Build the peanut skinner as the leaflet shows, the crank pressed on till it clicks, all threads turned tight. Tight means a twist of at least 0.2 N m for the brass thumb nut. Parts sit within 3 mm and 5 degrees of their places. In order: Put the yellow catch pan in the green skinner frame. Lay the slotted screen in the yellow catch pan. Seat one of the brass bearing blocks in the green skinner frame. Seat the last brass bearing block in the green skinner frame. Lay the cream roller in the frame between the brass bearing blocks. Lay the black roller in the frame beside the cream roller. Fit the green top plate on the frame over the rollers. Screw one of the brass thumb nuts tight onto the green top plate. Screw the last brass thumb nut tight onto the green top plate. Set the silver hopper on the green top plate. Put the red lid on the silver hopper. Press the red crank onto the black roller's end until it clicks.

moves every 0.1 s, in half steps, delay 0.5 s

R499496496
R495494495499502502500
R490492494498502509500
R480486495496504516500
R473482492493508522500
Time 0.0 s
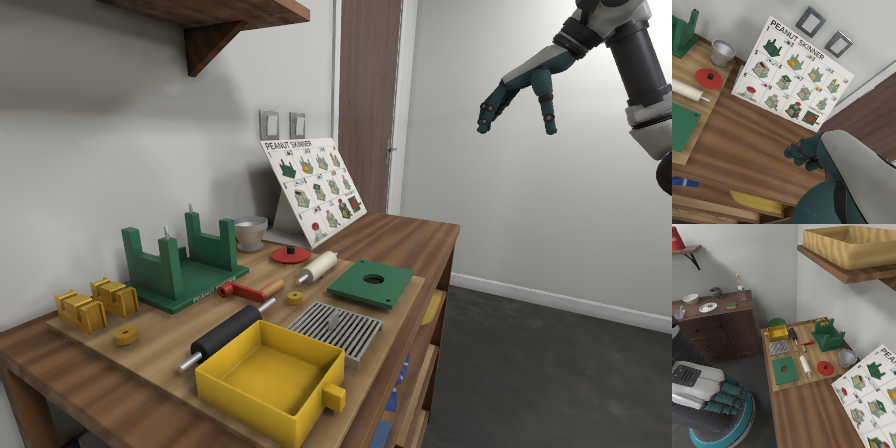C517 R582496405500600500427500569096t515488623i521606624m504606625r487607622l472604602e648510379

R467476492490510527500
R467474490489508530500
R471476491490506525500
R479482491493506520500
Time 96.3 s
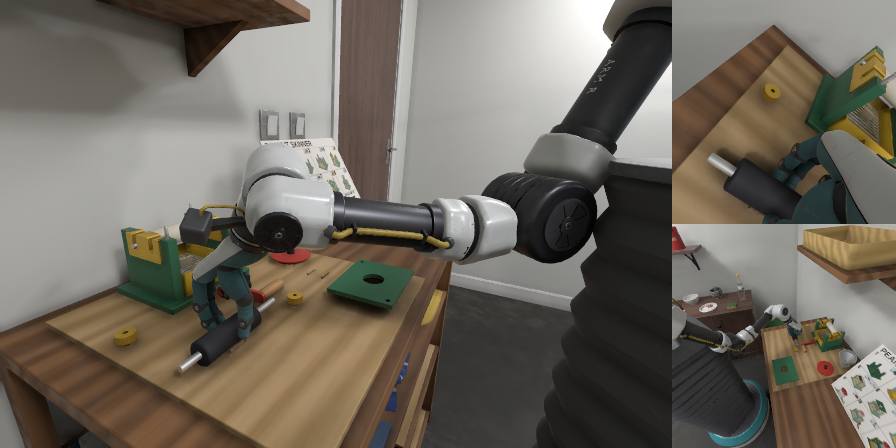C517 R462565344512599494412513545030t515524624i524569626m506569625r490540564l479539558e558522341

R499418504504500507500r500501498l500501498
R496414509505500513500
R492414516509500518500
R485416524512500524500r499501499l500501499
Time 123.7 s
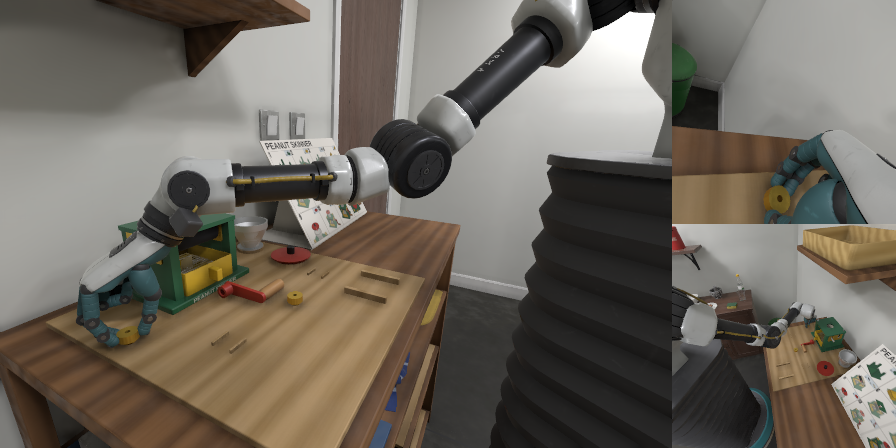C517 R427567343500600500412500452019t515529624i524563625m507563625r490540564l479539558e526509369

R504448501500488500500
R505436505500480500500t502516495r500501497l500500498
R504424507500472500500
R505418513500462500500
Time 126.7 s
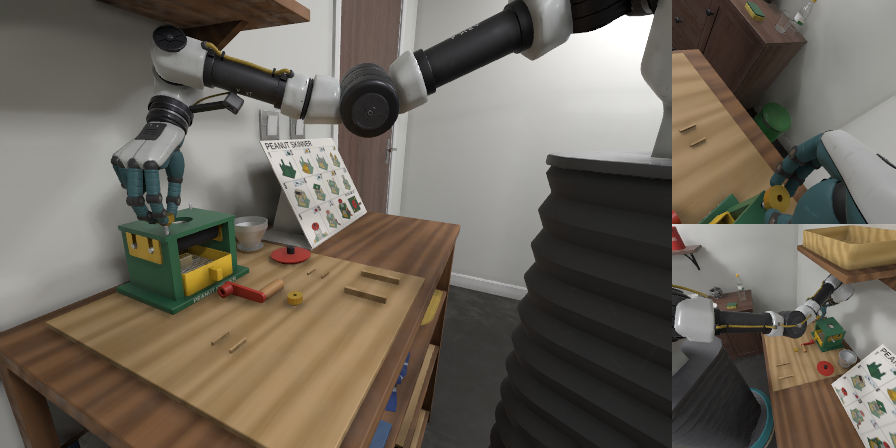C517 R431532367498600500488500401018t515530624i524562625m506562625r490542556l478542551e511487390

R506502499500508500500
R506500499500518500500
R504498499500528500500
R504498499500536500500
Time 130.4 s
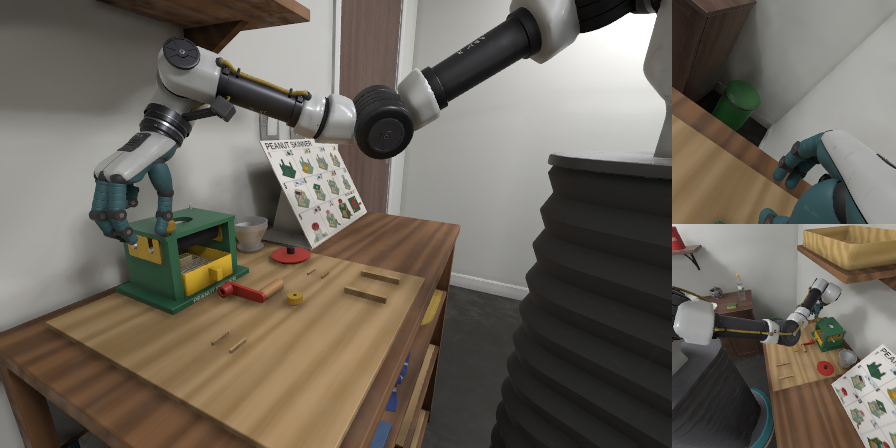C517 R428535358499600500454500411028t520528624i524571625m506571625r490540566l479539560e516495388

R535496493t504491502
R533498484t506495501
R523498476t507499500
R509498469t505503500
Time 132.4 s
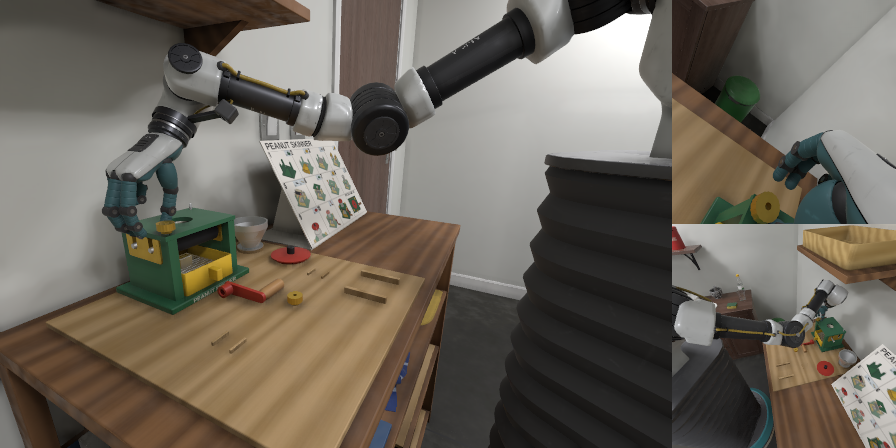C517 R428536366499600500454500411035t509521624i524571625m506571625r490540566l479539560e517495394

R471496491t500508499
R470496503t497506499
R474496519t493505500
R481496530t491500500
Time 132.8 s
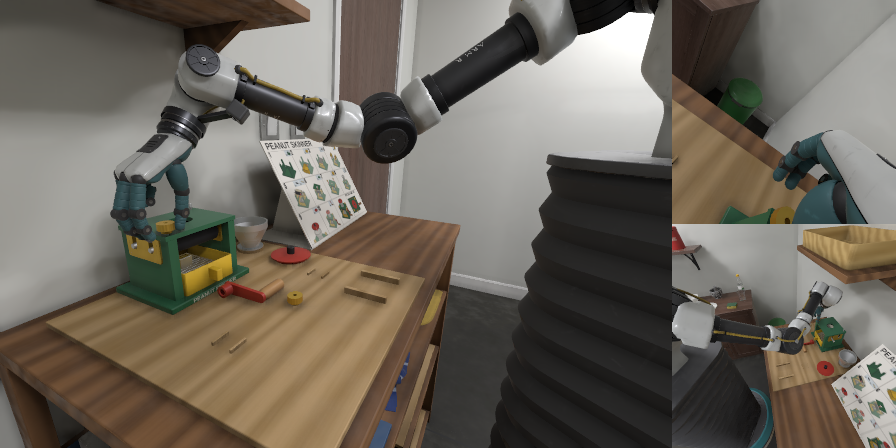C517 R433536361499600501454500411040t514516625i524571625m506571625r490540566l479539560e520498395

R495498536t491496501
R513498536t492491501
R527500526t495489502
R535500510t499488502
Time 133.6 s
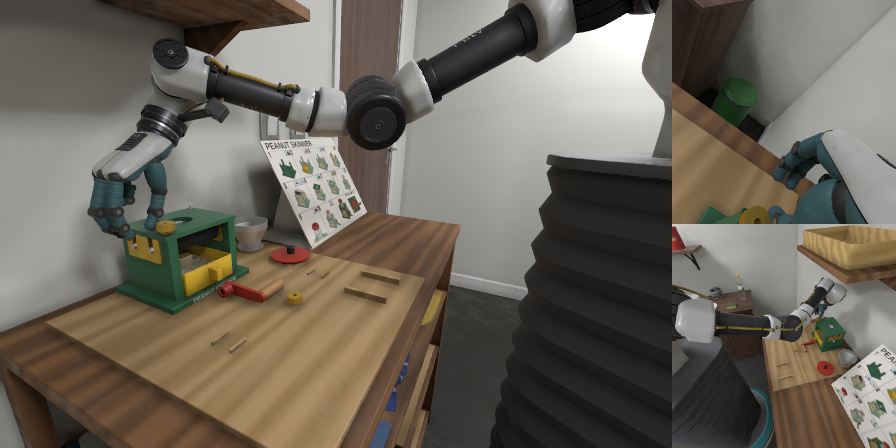C517 R425536363499600500454500411024t512532623i524571625m506571625r490540566l479539560e514492389

R493496471t504504500
R478496479t502506500
R471496493t500507500
R470496503t496509499
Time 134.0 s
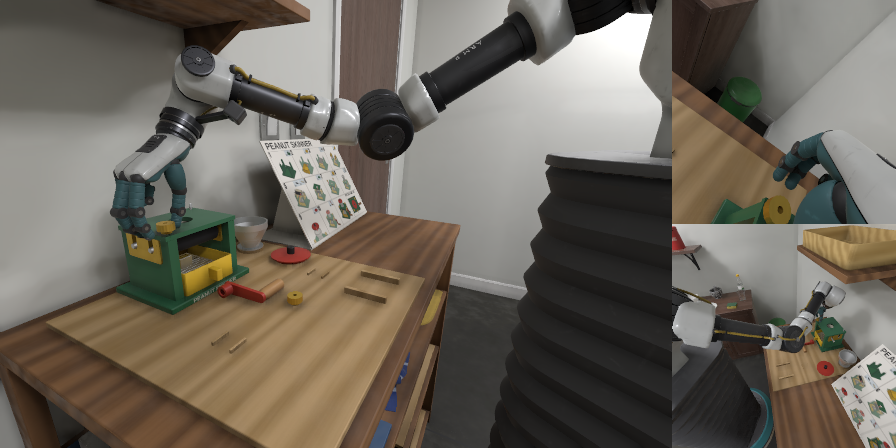C517 R432536364499600501454500411040t510517625i524571625m506571625r490540566l479539560e519497396

R473496517t492508499
R476496529t487508499
R491498537t485501500
R510500539t488494500
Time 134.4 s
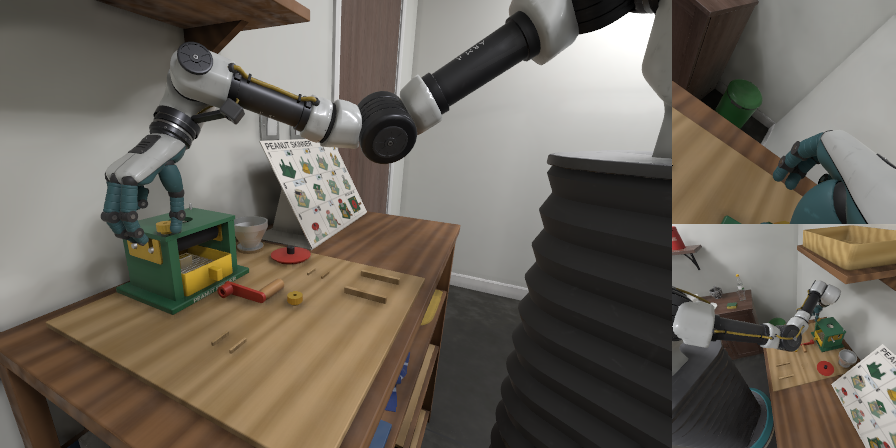C517 R431536359499600500454500411041t520515625i524571625m506571625r490540566l479539560e518497391

R528500528t492491501
R536498512t497489501
R531496499t501491501
R519496493t504494501
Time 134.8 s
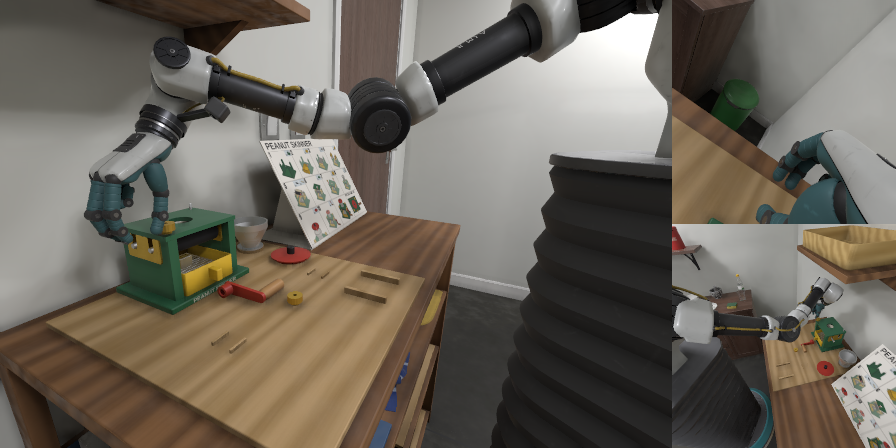C517 R426535359499600500454500411025t522531623i524571625m506571625r490540566l479539560e514493386

Rt506498501
Rt507500501
Rt507503501
R504496499t506504500
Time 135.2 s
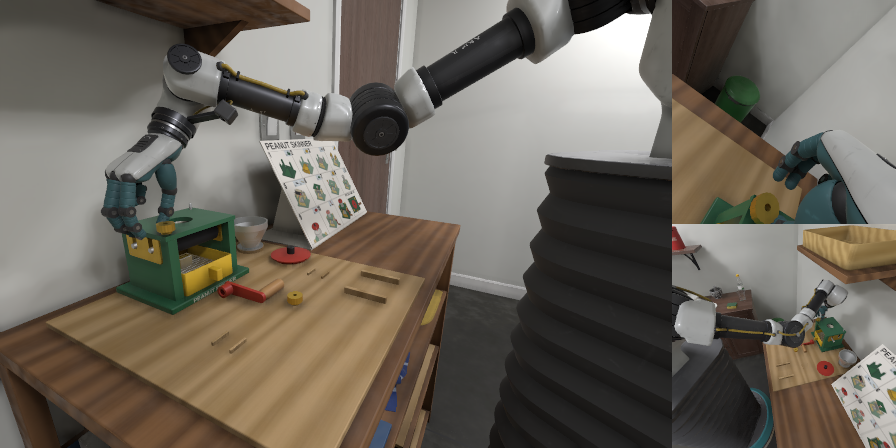C517 R428536365499600501454500411031t507525623i524571625m506571625r490540566l479539560e517495393

R511496493t504506500
R518496483t503507500
R516494471t503508499
R504496466t503509499
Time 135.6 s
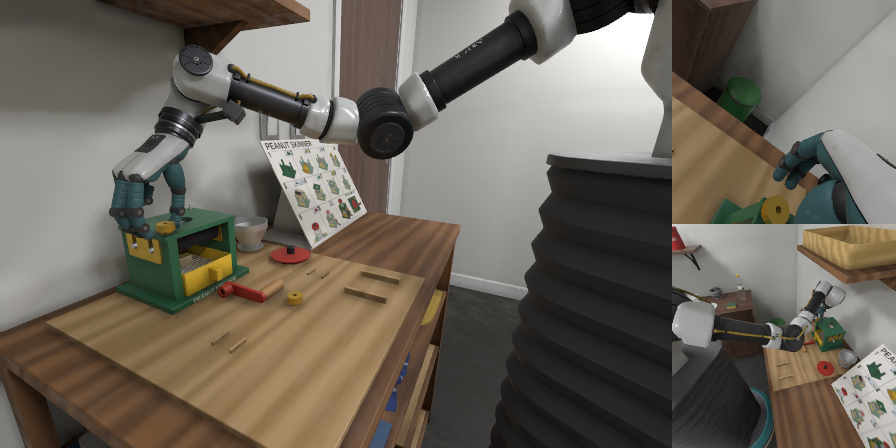C517 R430536365499600501454500411039t511517624i524571625m506571625r490540566l479539560e518496395

R487496472t500508499
R475496483t498506499
R471496499
R472496513t494501499
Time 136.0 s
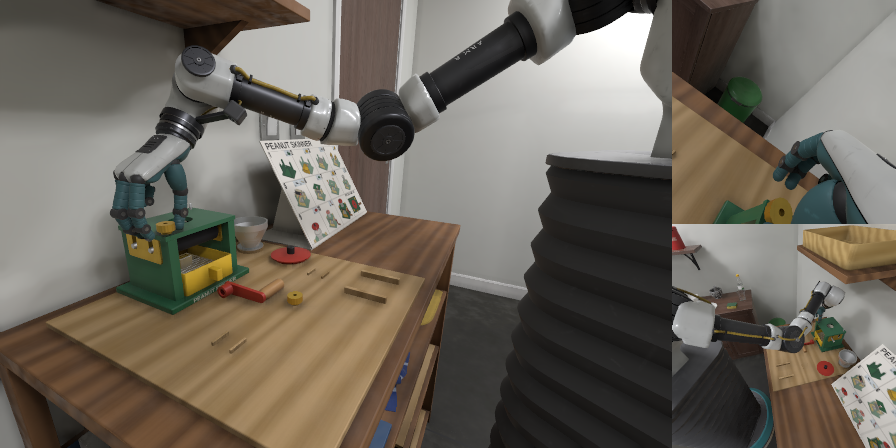C517 R432536364499600501454500411039t515517625i524571625m506571625r490540566l479539560e519497395

R480498526t493498500
R488498534t492494501
R505498536t493491502
R522498532t495489502
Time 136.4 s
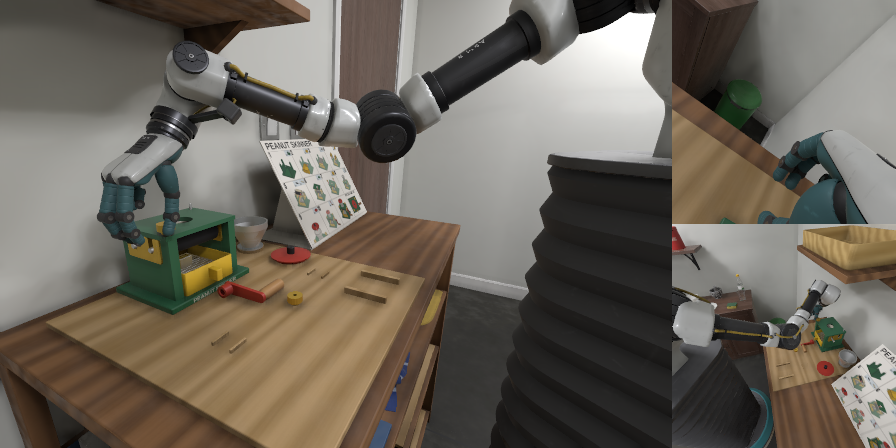C517 R430536358499600500454500411031t521525624i524571625m506571625r490540566l479539560e517497390

R533500518t499489502
R535498501t502492501
R532496486t503495500
R525496477t504498500
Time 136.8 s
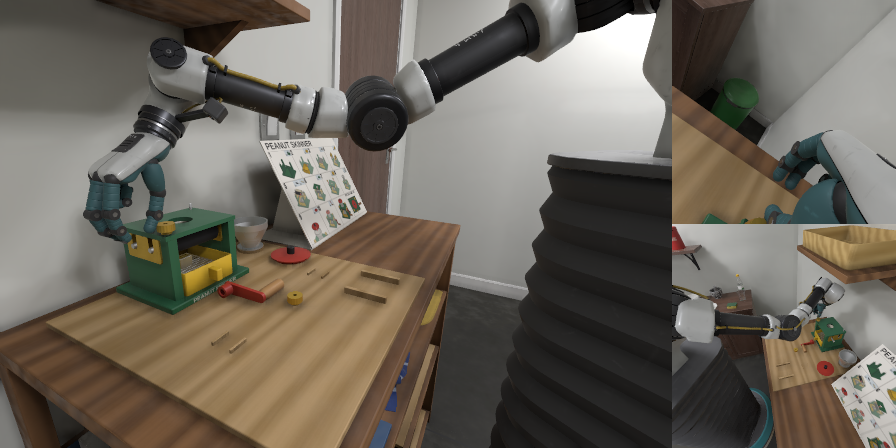C517 R425536361499600500454500411024t516532622i524571625m506572625r490540566l479539560e513492387

R514496472t504502500
R502498468t504505500
R487496474t502507500
R475496483t501509499
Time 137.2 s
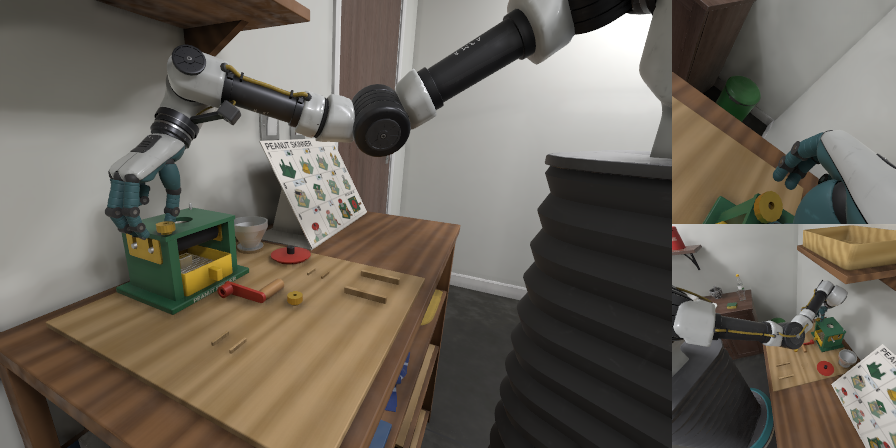C517 R429536365499600501454500411037t510519625i524571625m506571625r490540566l479539560e518495394

R470496497t498511499
R469496508t493511498
R473496523t491510499
R480496534
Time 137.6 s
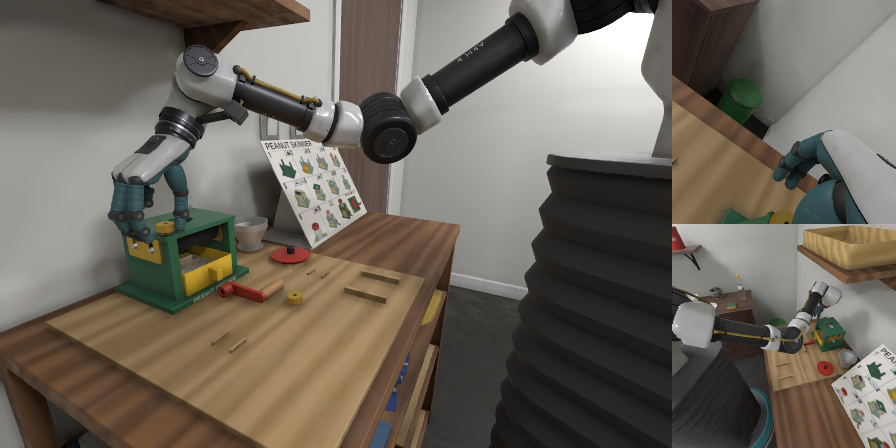C517 R432536361499600501454500411042t515514625i524571625m506571625r490540566l479539560e519498394

R501498539t487498500
R521500534t489493501
R532498521t493490501
R536496503t498489502
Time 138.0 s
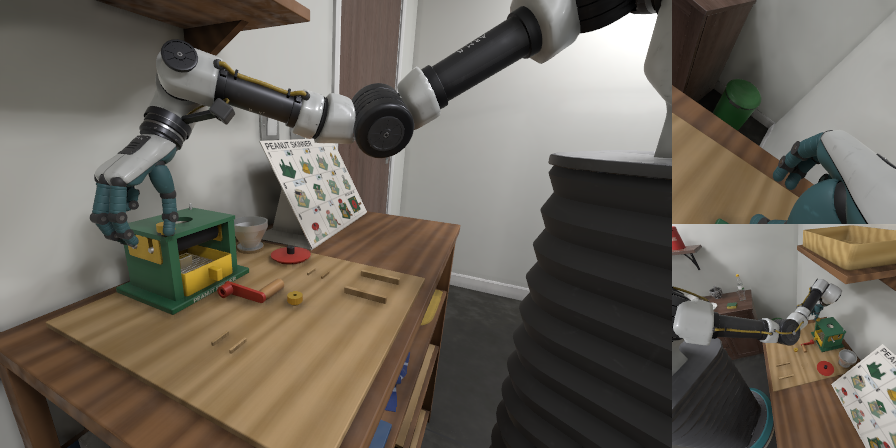C517 R428536358500600500454500411035t527522624i524571625m506572625r490540566l479539560e515495387

R534496487t502491501
R528498479t505494501
R515496469t508499501
R502496467t508503501
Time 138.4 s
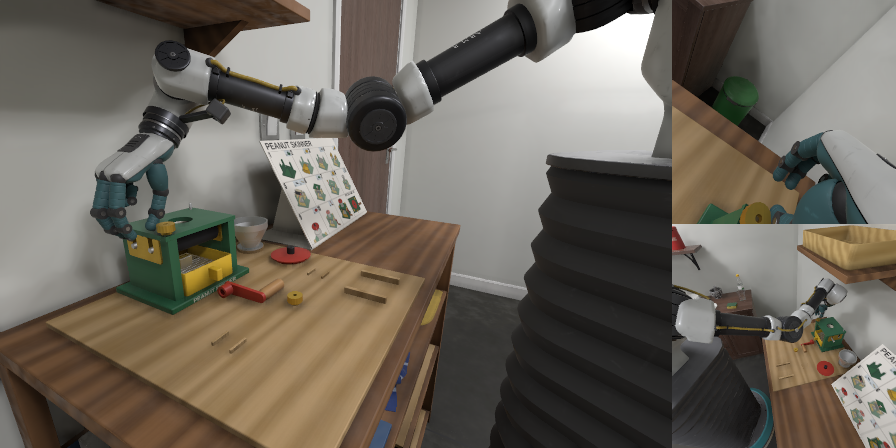C517 R426536364499600500454500411024t511533622i524571625m506572625r490540566l479539560e515493390

R487496472t506507500
R475496482t504510500
R468496496t500512499
R468496506t495514499
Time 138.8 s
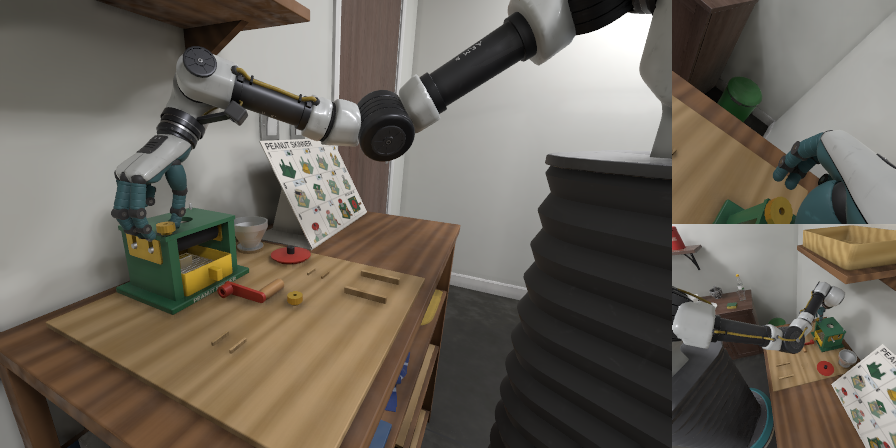C517 R432536364499600501454500411040t507517624i524571625m506572625r490540566l479539560e520497396

R473496523
R479496532t486510499
R497496538t485501499
R516500533t488494500
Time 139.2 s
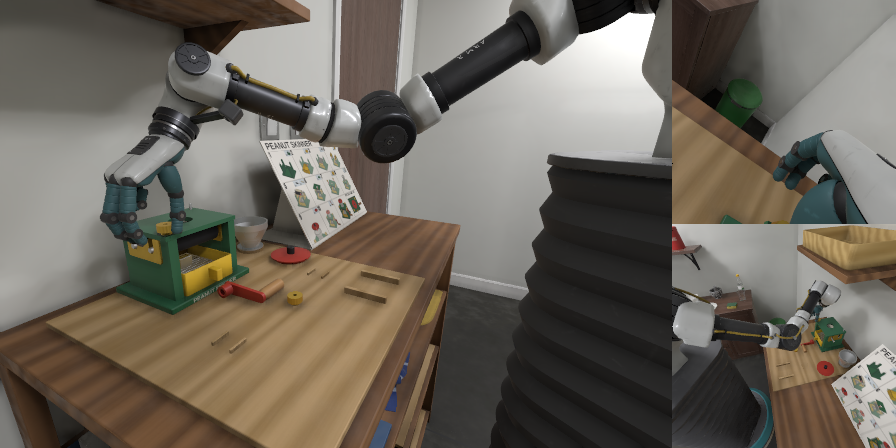C517 R431536359500600500454500411043t521513625i524571625m506572625r490540566l479539560e518497390

R530498521t492490501
R536498505t497487502
R537496491t502487502
R532498480t506490502
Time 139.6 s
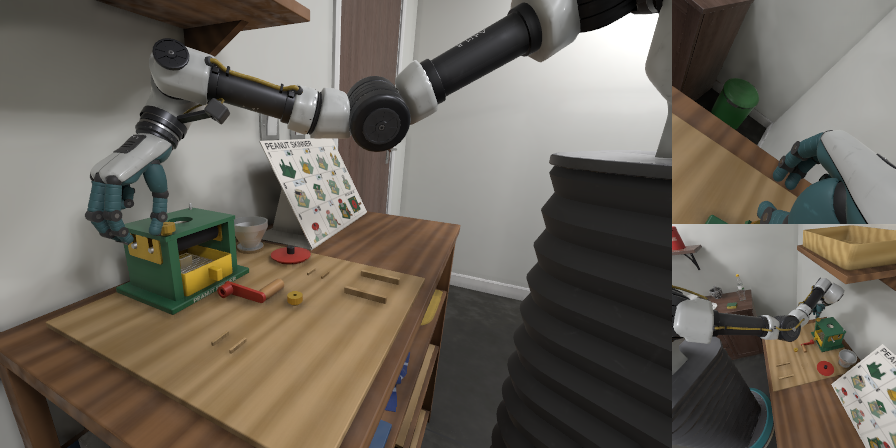C517 R426536360499600500454500411025t525532623i524571625m506572625r490540566l479539560e514492387

R517496471t510495502
R504496466t511501501
R484496471t508505501
R473498482t504508500
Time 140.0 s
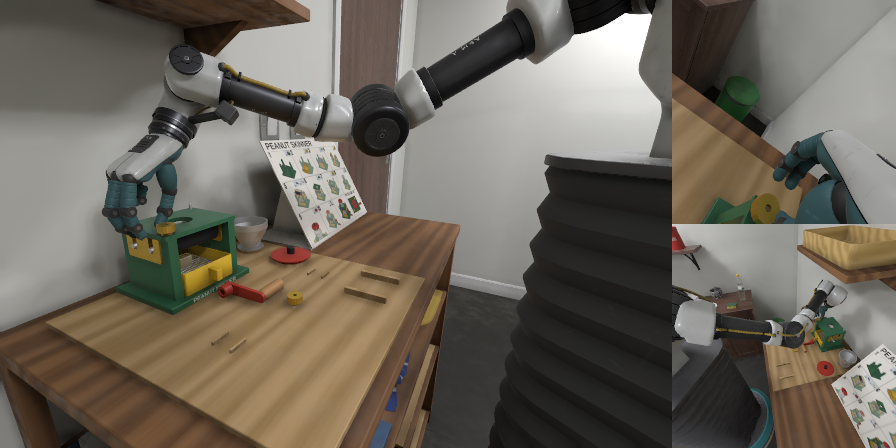C517 R428536365499600501454500411028t505528622i524571625m506572625r490540566l479539560e517495394

R468496498t500509500
R471496509t495510499
R475494523t493511499
R479496532t486510499
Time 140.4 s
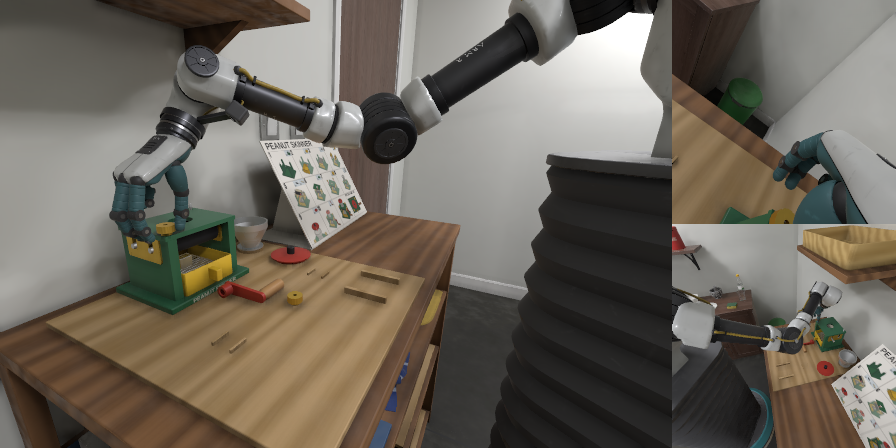C517 R432536361499600501454500411043t514513625i524571625m506572625r490540566l479539560e520498394

R493496537t483507499
R507498537t480499500
R520502530t478491501
R527504518t479483503
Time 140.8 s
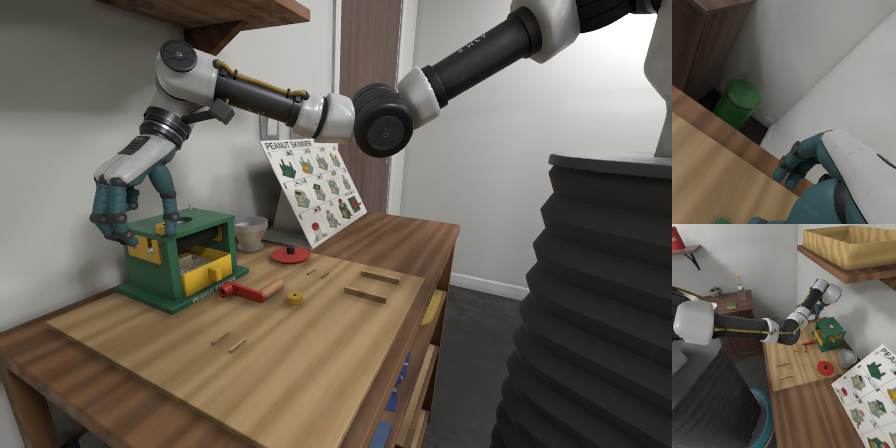C517 R428536359500600500454500411039t529517625i524571625m506572625r490540566l479539560e515495387

R522502515t480476504
Rt482470505
Rt486465505
Rt487461505
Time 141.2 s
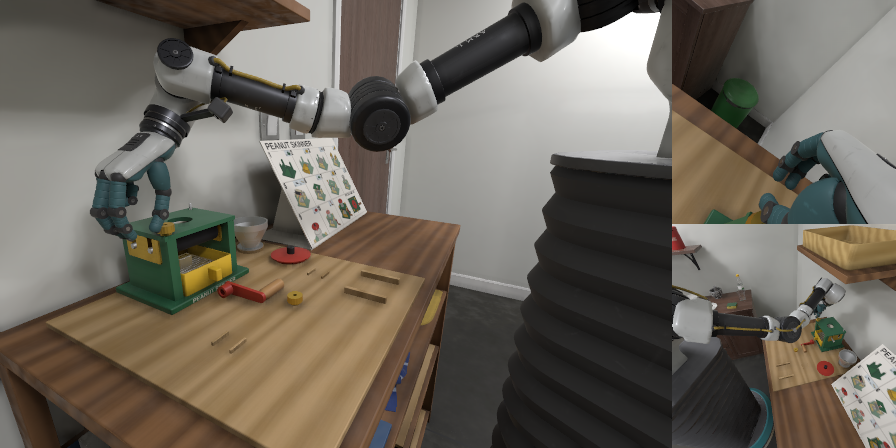C517 R427535362499600500454499411016t525540620i524571625m506572625r490540566l479539560e515493389

Rt488457504
R504500524t490455504
R504496526t491454503
R505492528t492452502
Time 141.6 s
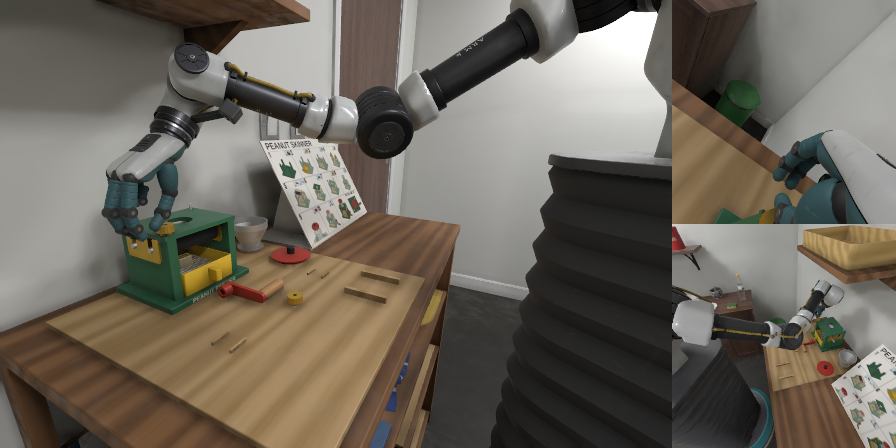C517 R430536362499600499455499411012t514544618i524571625m506572625r490540566l479539560e518496394

R505482530t493452501
R509478535t493452501
R513486536t493457500
R510494516t505507501
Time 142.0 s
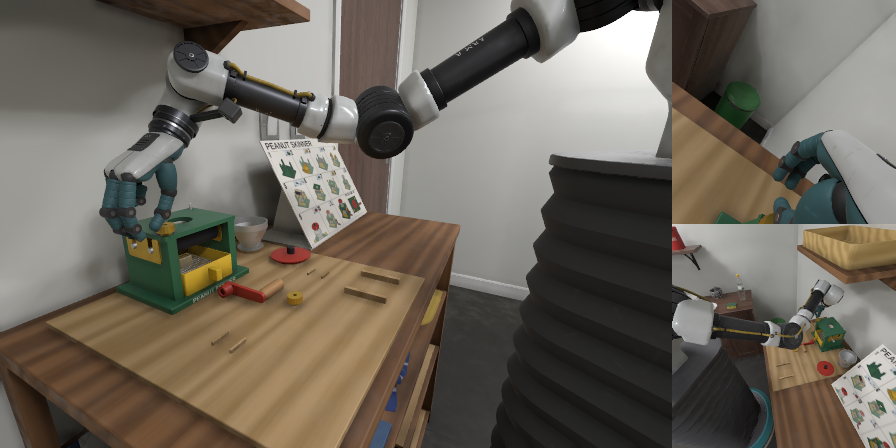C517 R430535361499600499455498411016t513540619i524571625m506572625r490540566l479539560e518496394

R505500505t508526502
R504508499t507527501
R504514499
R504514501
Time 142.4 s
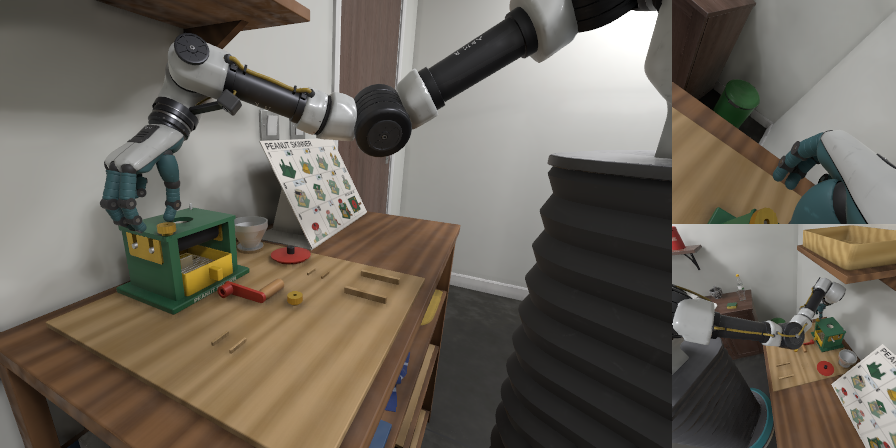C517 R430533365499600500454500411053t508504624i524571625m506572625r490540566l479539560e518495396

R505510503t501503500
R502504501
R502500501500502500500
hold
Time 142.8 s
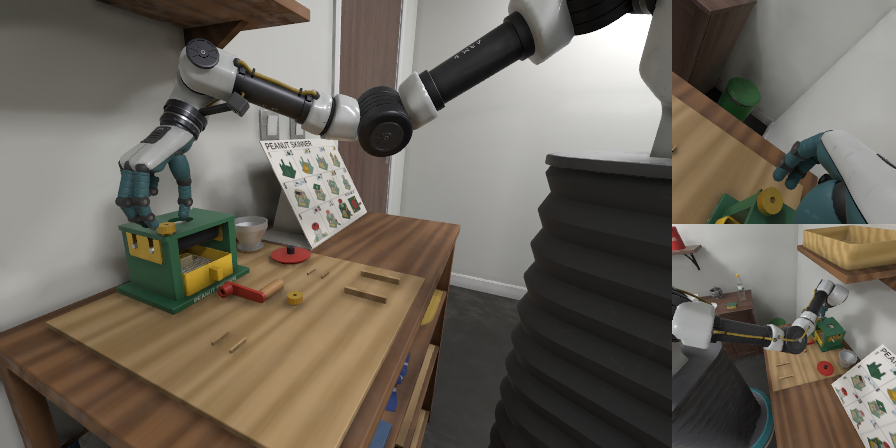C517 R431533367499600500454500411041t513516625i524571625m506572625r490540566l479539560e519495398

hold
hold
R501494489500498500500
R501494481500496500500
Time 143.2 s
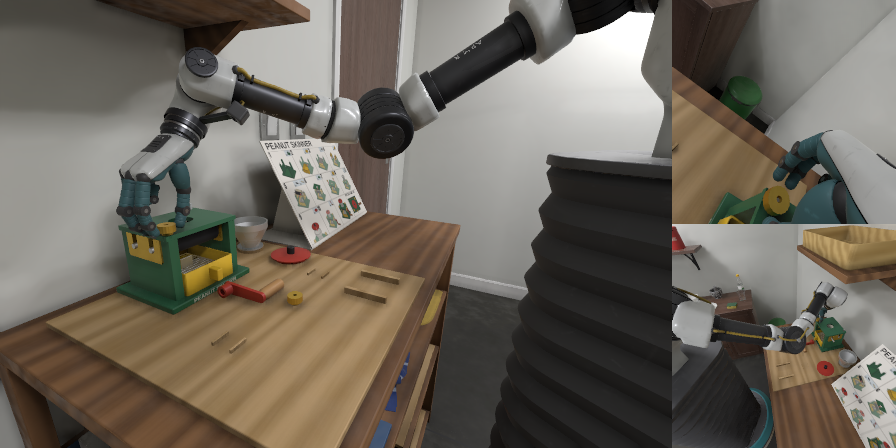C517 R431536367499600500454500411034t515522624i524571625m506572625r490540566l479539560e519496398

R508494475
R518496475
R515496469
R504496466t501506499
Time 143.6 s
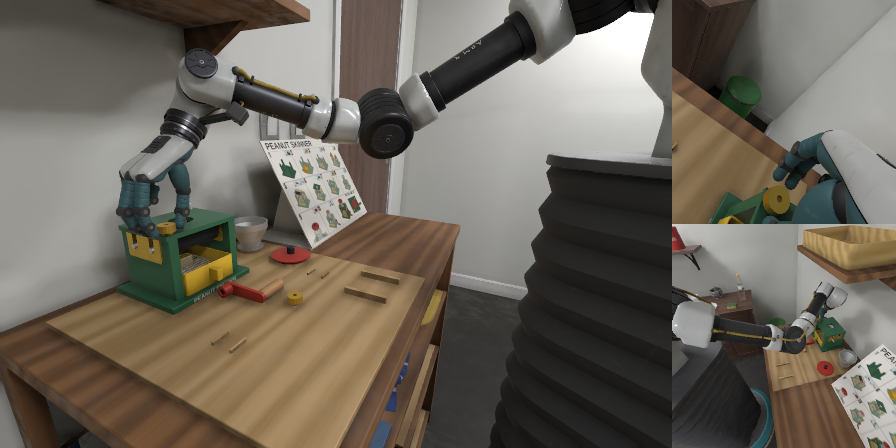C517 R431537367499600500454500411034t515522624i524571625m506572625r490540566l479539560e519496397

R486494470t501506499
R474496478t499508499
R468496496500500502500t497507499
R469496508t493507499
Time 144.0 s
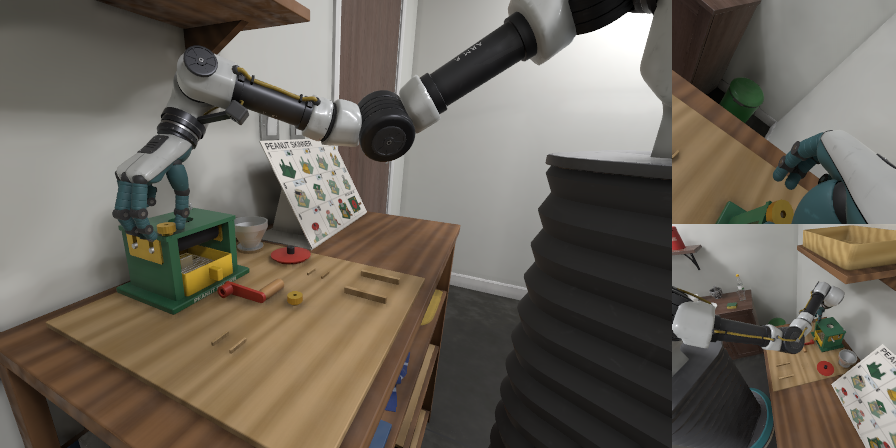C517 R433536363500600501455500411038t514518625i524571625m506572625r490540566l479539560e519497396

R473496525t491503499
R486498534t491497500
R505496536t494494501
R522496530t497493501
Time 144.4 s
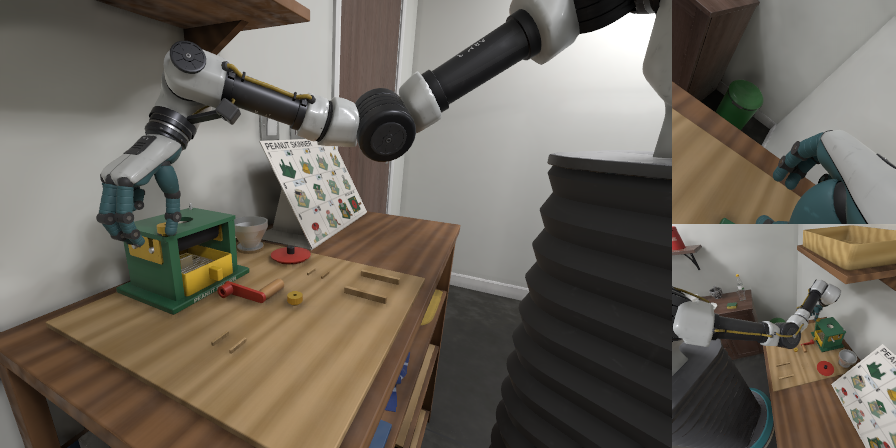C517 R430536358500600500455500411035t522522624i524571625m506572625r490540566l479539560e518497390

R532494515t500494501
R533494500t502496501
R523496492t503497501
Rt505500501
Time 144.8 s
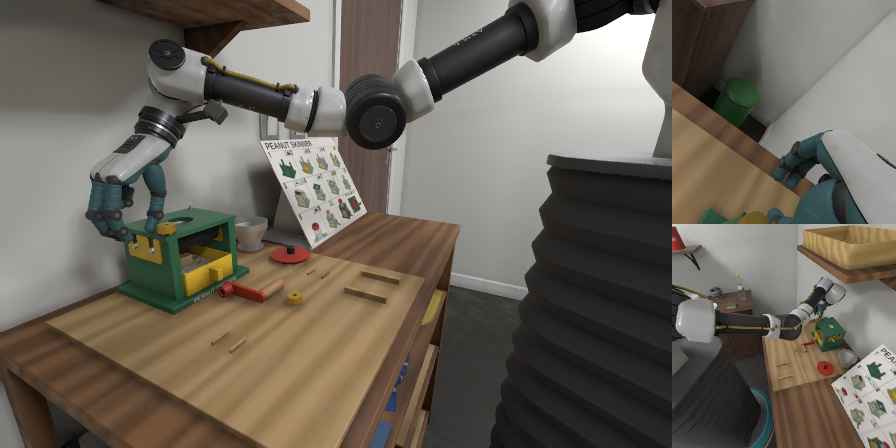C517 R425536362499600500455500411027t513529623i524571625m506572625r490540566l479539560e513492387

Rt505502500
R503496497t505503500
Rt505504500
Rt505506500
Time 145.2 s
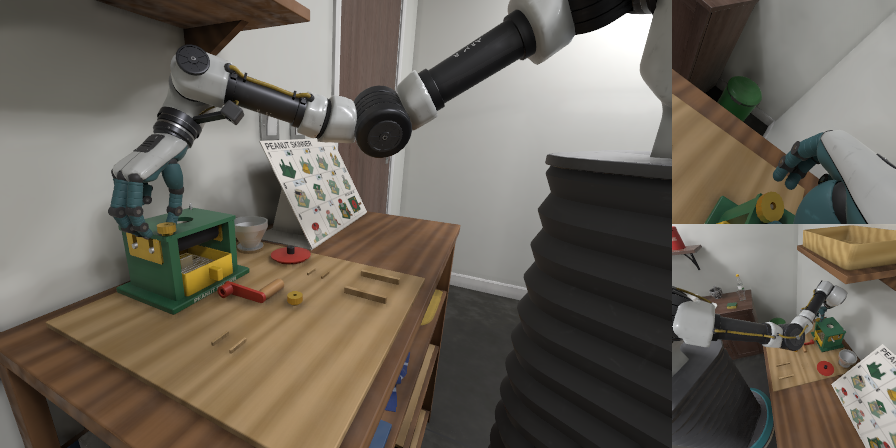C517 R430536365499600501455500411036t510520624i524571625m506572625r490540566l479539560e518495394

R509496494
R517496485t504507499
R518496475t504508499
R510496467
